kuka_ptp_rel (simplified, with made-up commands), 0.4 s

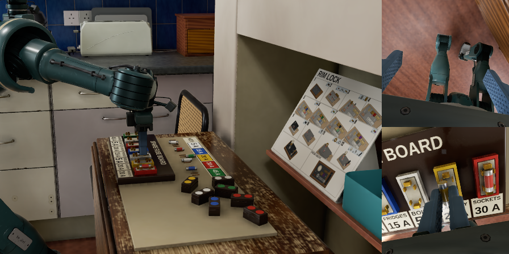R joints 33 80 -47 124 75 -84 83, 336 -346 826, 1 1 -100, -66 -76 -1, 11. L joints 121 50 -89 126 -59 98 -102, 310 167 1076, 0 0 -100, 0 -100 0, 110. Torso joints 345. Base. Camera -701 -1288 1294, 77 57 -27, 60 -80 1

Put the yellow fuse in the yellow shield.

R: PTP_REL {A1 -0.46, A2 0.76, A3 -0.25, A4 0.56, A5 -0.28, A6 0.48, A7 0.45}
R: GRIP(7.8)
L: PTP_REL {A1 0.04, A2 0.00, A3 0.02, A4 0.05, A5 0.03, A6 -0.01, A7 0.05}
